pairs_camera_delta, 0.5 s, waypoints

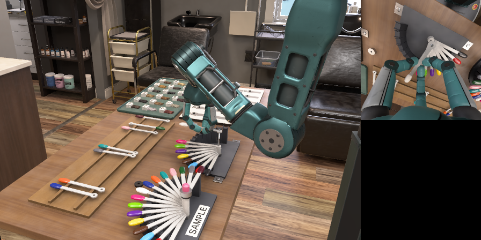R 64 22 943, 6 86 51, -44 48 -76, 9, tips 0 -15 152, 10 6 151, -10 6 150. Base. Camera 1401, 0 -91 -42

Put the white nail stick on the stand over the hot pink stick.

position x=-1 y=+2 z=+0 rotation rx=+0.1 ry=+0.0 rz=+0.0 grip=-9 thumb thumb_x=+0 thumb_y=+8 thumb_z=-4 index index_x=-7 index_y=-4 index_z=-4 middle middle_x=+5 middle_y=-4 middle_z=-3 | base forward=+0 left=+0 turn_left=+0.0
